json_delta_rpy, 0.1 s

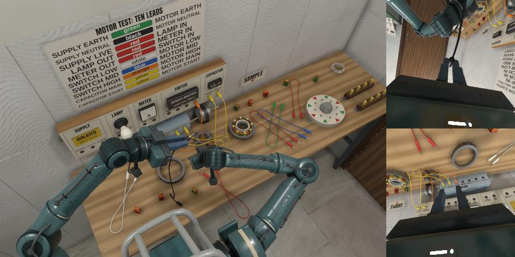R 428 -268 244, 57 0 -82, -1 100 -1, 26. L 353 -171 538, 1 -89 -45, 100 0 2, 11. Base. Camera -73 21 1288, 49 -27 -83, -48 -87 -1

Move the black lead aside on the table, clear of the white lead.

{"left": {"position": {"x": 0.2, "y": 13.1, "z": -18.2}, "rotation": {"roll": 1.2, "pitch": -0.1, "yaw": 0.0}, "grip": 0.00}}
